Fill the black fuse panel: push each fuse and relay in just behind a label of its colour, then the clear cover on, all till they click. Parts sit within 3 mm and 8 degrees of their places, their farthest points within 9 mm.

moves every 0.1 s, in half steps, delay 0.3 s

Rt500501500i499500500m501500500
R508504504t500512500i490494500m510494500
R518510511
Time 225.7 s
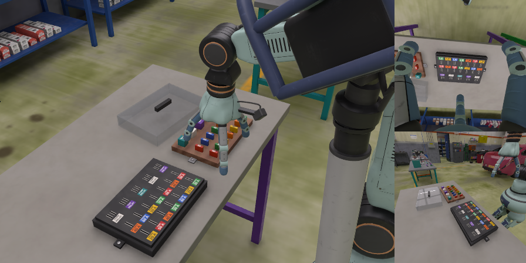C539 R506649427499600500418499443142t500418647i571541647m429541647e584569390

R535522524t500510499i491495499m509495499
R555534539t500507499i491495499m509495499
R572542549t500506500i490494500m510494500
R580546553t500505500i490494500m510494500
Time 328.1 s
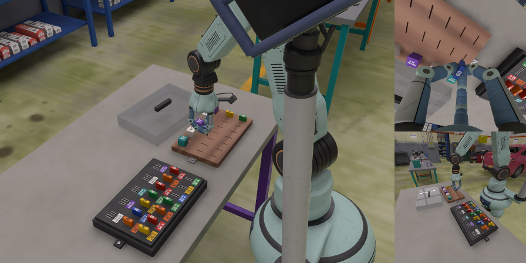C539 R497699502500600501450501414003t500488645i505507644m495507643e536574453

R463502401
R462502399
R462502399
R461506402
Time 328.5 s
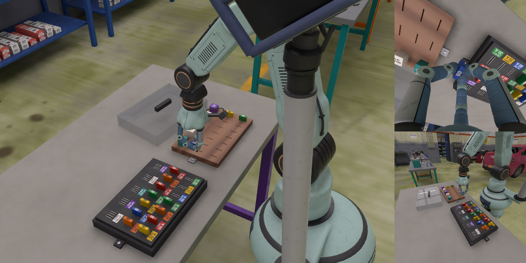C539 R489699480500600501450501414003t500488645i505507644m495507643e538572446

R462512407
R469522423
R477532445
R488532469500500500500
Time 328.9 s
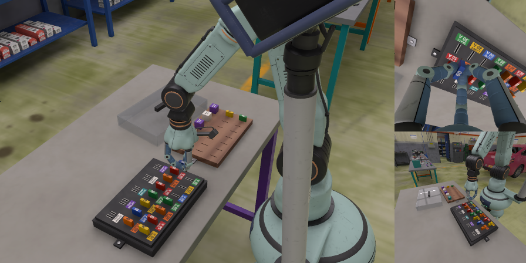C539 R481699458500600501450501414003t500488645i505507644m495507643e536572442

R496524488
R499512498498500501500
hold
hold
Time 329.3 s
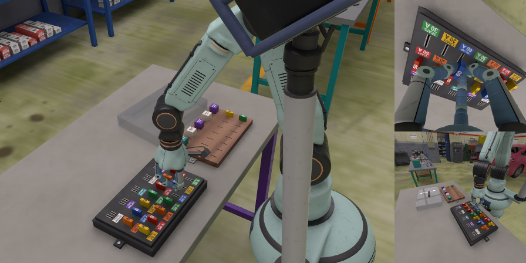C539 R477705448500600501450501414003t500488645i505507644m495507643e529574442

R500510500
R500518500
R501520502
R501516502
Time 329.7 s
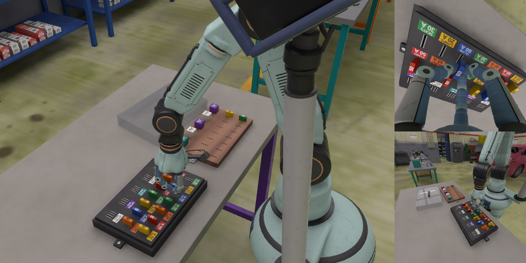C539 R477707448500600500450500414003t500488645i505507644m495507643e528574442

R502518499
R500520500
R500522500
R500524500
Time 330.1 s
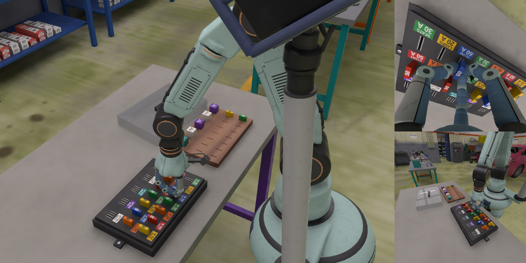C539 R477710448500600500450500414003t500489645i504507644m495507643e525576443

R500518500
Ri464475456m534476459
hold
hold
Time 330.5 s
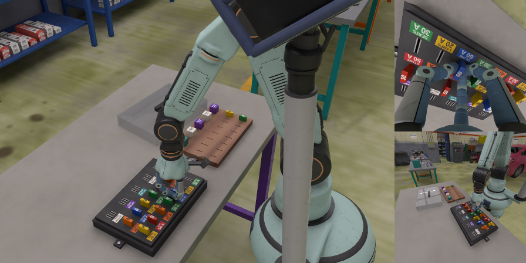C539 R477713448500600500450500414003t500489645i504507644m495507643e523576443

R500508500t500520488i478485482m521485483
R500500500t500499500i499500500m501500500
R499500498t500498500i501501500m499501500
R500498500t500497500i503502500m497502500
R500486500t500497499
R502470503i502501499
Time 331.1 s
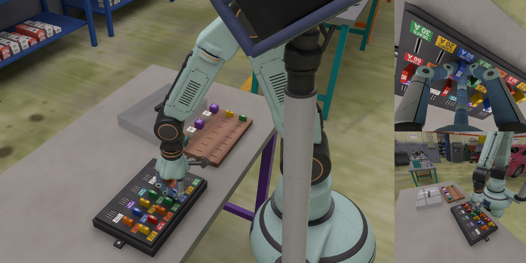C539 R477712448500600500450500414006t500487645i506508645m494508644e524576443

R510458520t500500499m499500500
R519454543t500501500i502501500m499500500
R530466569t500500501i504500501m497500501
R540482589t500498502i506500502m495500502
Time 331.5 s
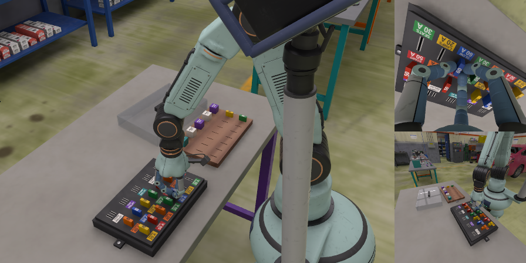C539 R477708449500600500450500414012t500483644i508510644m492510643e529574442

R544492602t500497502i506500502m494500503
R545498603t500497501m494500502
R545502603i503500501
R545502603
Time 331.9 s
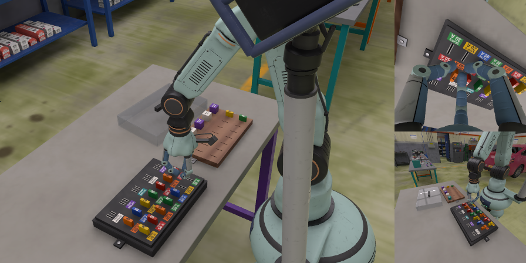C539 R484701465499600500450499414017t500483646i513510645m488509645e537572445

R545500603502500499500
R545500603
R545502603
R545502603
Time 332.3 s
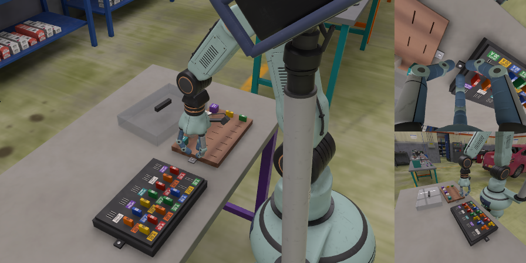C539 R494701488499600499450499414023t500480646i517510647m483510646e537573451

R545502603502500499500
R546502605
R545502603
R545502603
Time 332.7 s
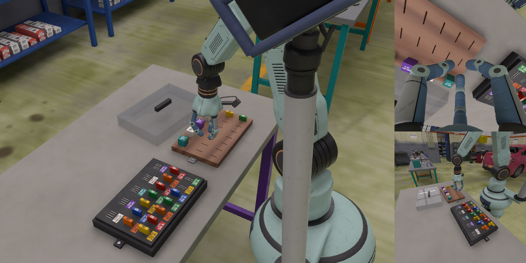C539 R504701511500600500450499414023t500480646i517510647m483510646e536576461

R544504604
R545508603
R542522595
R534538581
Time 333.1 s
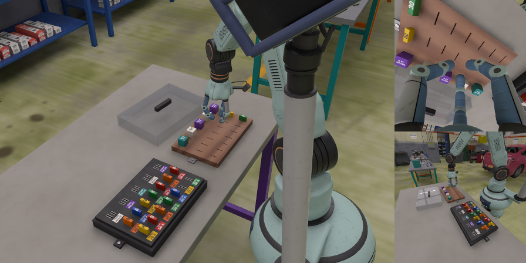C539 R514701533500600500450499414023t500480646i517510647m483510646e537581474

R523554552
R509562523
R501550504
R499530498500500500500
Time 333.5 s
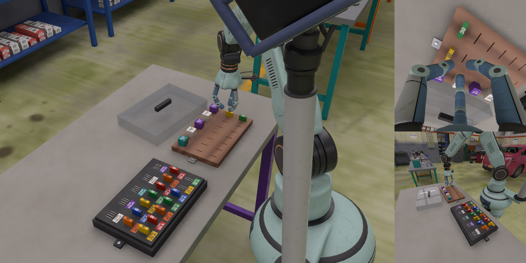C539 R523707552500600500450500414023t500480646i517510647m483510646e537590488

R499516498
hold
R500500500
hold
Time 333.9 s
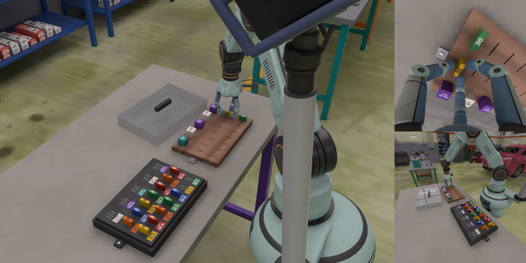C539 R524716554500600500450500414023t500480646i517510647m483510646e536594493

Rt500505500i496497500m504498500
hold
Rt500505500i495497500m504498500
Rt500505500i495497500m504498500
Rt500499500i499500500m504497500
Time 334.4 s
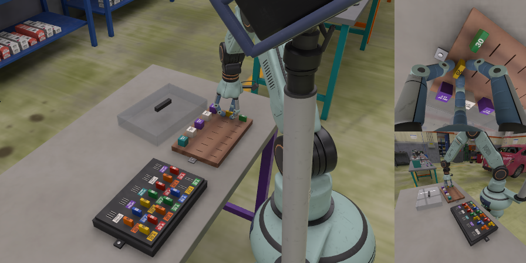C539 R524717554500600500450500414019t500483647i515509647m485509646e536594493

Rt500515492i482489488m518489489
Rt500529480i466480469m533480470
Rt500538468i461476454m537476455
Rt500537470i465477457
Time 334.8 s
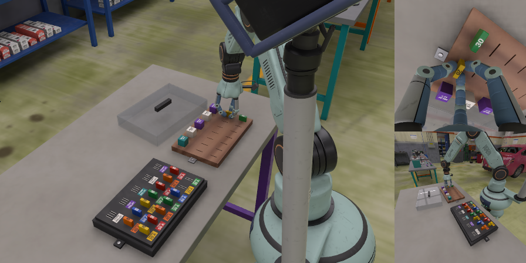C539 R524717554500600500450500414012t500485647i512507647m489507647e536594493

Rt500536471i465476458m535477458
hold
hold
R500486500
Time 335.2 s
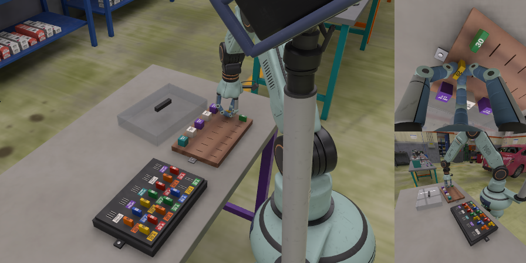C539 R524717554500600500450500414003t500488645i505506643m495506643e536594493

R499468498
R496442488
R490426473
R476436443
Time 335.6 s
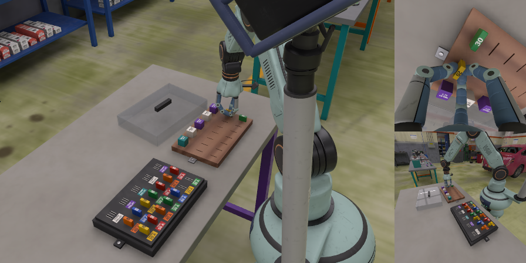C539 R523713554500600500450500414003t500488645i505506643m495506643e537592491

R463454418
R458476405
R457490400
R456498398
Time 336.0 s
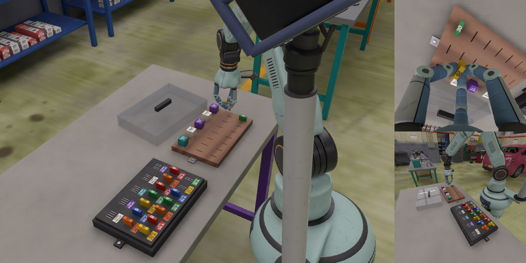C539 R518700542500600500450500414003t500488645i505506643m495506643e537583477

R456500398
R456500398
R458500397
R456500398
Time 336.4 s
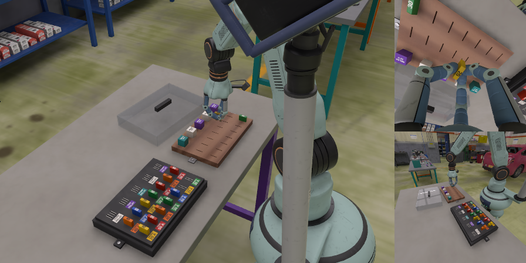C539 R509699520500600500449500414003t500488645i505506643m495506643e537577463

R457500400500500500500
R456500398
R456500398
R456502398
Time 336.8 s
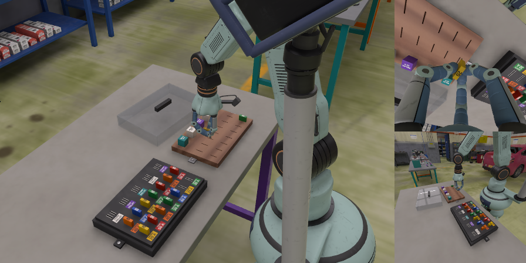C539 R499699498500600501449501414003t500488645i505506643m495506643e538573452

R456502401
R456504401
R458510405
R464522420
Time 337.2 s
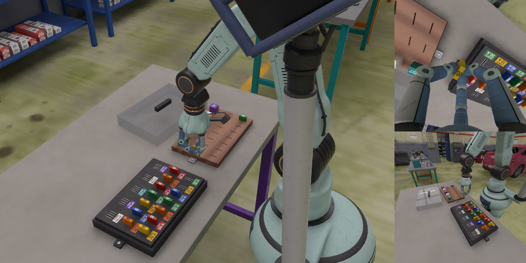C539 R490699475500600501449501414003t500488645i505506643m495506643e539571445

R472532441
R483530470
R493524490
R499514498
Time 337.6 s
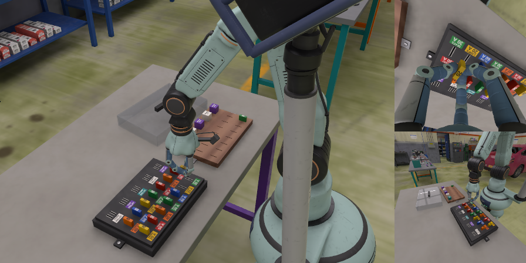C539 R482703458500600501450501414003t500488645i505506643m495506643e534573443

hold
hold
hold
R499508498
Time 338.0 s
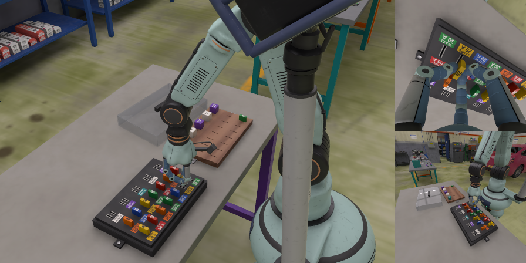C539 R481707457500600500449500414003t500488645i505506643m495506643e531574444

R499516498
R500520500
R500518500
R500518500
R500520500
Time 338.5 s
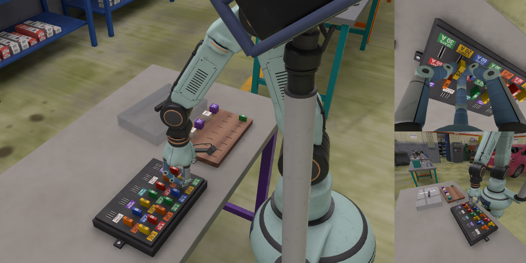C539 R481709456500600500450500414003t500488645i505506643m495506643e529575445

R500522500
R499524498t500535472
hold
R499516498
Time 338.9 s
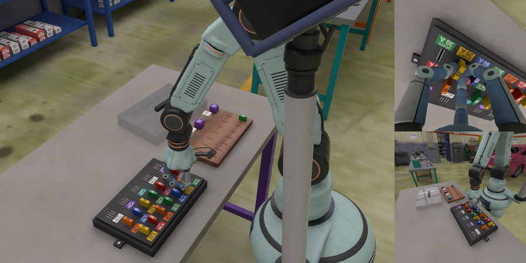C539 R481712457500600500450500414003t500488644i505507643m495507643e526576446

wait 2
R499508498t500520489i479485483m521486483
R499500498t500499500i499500500m501500500
R499498498t500498500i501501500m499501500
R497498500t500497500i503502500m497502500
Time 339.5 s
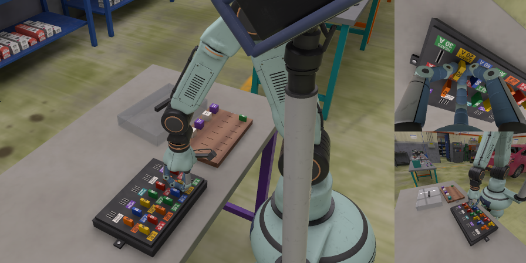C539 R481713457500600500450500414003t500488644i504507643m495507643e526576446

R498488501t500498499
R501474502
R509460513
R520452530t500501500i502501500m497501500
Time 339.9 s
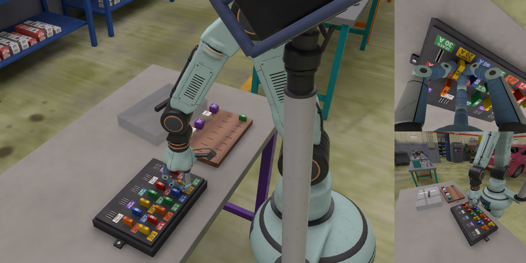C539 R481712456500600500450500414010t500484645i507508644m492508644e527575445

R534462557t500500501i504501501m495501501
R546478578t500498501i506501502m494501502
R553492587t500497501i506501502m494501502
R554498592t500497501i505500502
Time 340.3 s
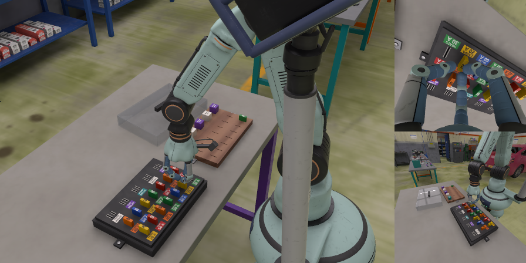C539 R484703461500600500450500414012t500484645i509509644m490509644e537572444

R553500590m497500501
R555500589t500499501i502500501
R556502591
R553502590
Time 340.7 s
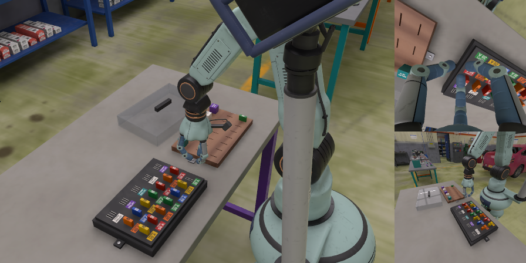C539 R496701480499600499450499414022t500481646i515510646m484510646e540572447

R554502592502500499500
R554502592
R554502592i501500500
R554500592
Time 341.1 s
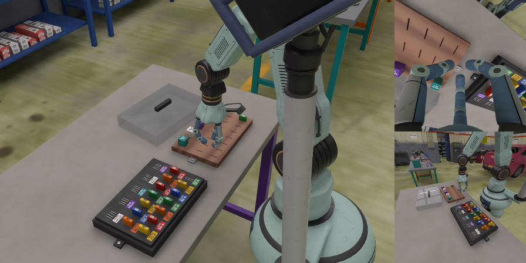C539 R508701500500600499450499414023t500480647i517510647m483510646e540573454

R554500592
R556502591
R554506592
R552512588500500500500
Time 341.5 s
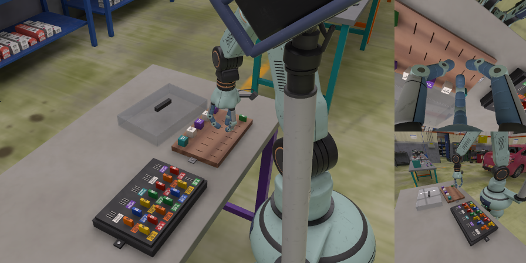C539 R520701520500600500450499414024t500480647i517510647m483510646e540576465

R548526579
R540542565
R524554540
R509558516
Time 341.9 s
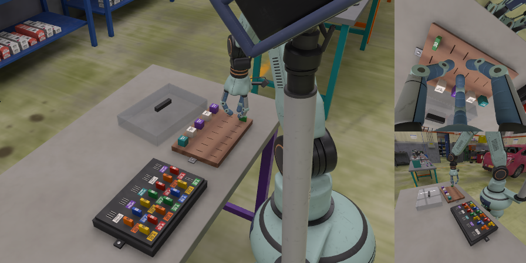C539 R531703540499600499450499414024t500480647i517510647m483510646e542582479

R500544503
R499528498
R499512498
hold
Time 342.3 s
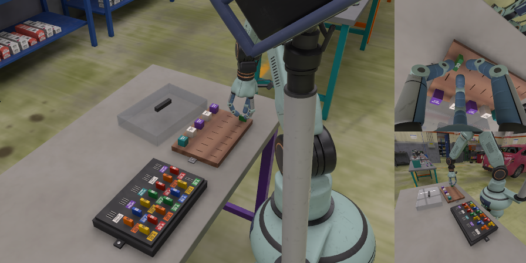C539 R536714547500600499450499414024t500480647i517510647m483510646e542589488

hold
Rt500505500i496498500m503498500
hold
Rt500505500i496498500m504498500
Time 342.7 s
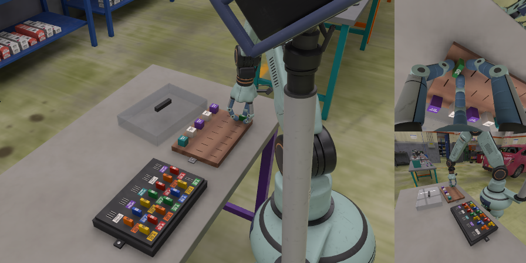C539 R535716547500600500450500414024t500480647i517510647m483510646e542589489

Rt500505500i495498500m504498500
Rt500501500i495497500m504498500
Rt500508496i491495495m508495496
Rt500523485i474484479m526485480
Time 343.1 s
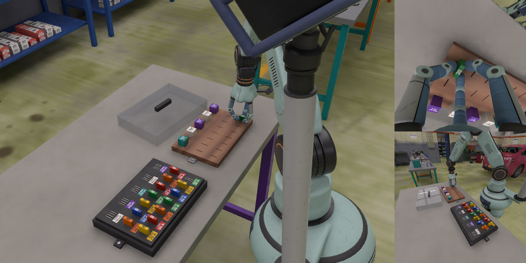C539 R535716547500600500450500414015t500485647i513508647m487508647e542589489

Rt500536473i464478461m537478462
Rt500538469i466476460m534477460
Ri465477458m534477459
R500500497t500536471i465477459
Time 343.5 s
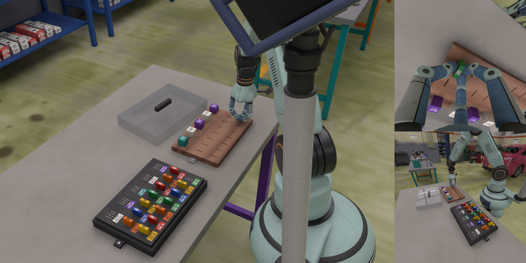C539 R536716547500600500450500414003t500487646i505506643m495506643e542589489

Rm534477460
hold
R499498498
R499486498
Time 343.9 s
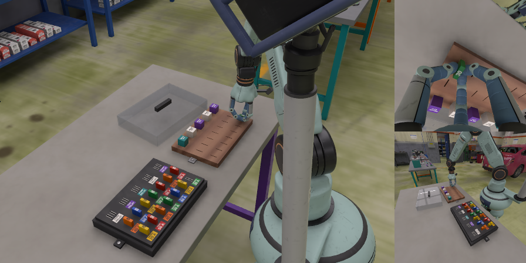C539 R536716547500600500450500414003t500488645i505506643m495506643e542589489

R498468497
R493442487
R484426472i466476459
R468434446
R454454422
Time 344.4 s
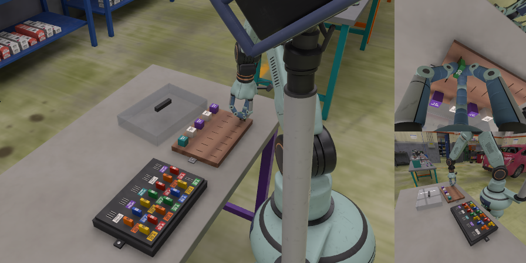C539 R535710546500600500450500414003t500488645i504507643m495507643e542586484

R446476408t500531475i466476460m533476461
R444492405t500524483i468476464m530476465
R442498403t500520487i471477469m528477470
R442500403500500500500t500516490i475479474m524479475
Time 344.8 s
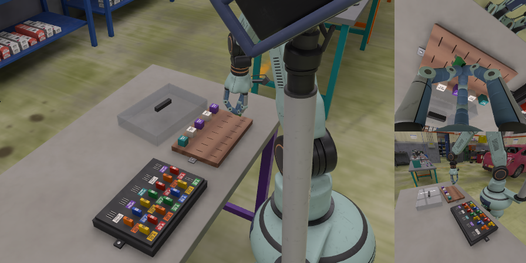C539 R526699530500600500450500414000t500496640i505509644m496509644e541577468

R442500403t500513492i478481479m520482480
R441500402t500513492i480483481m519483482
R442502403t500516490i479484481m520484482
R442502406t500518489i479485481m521485482
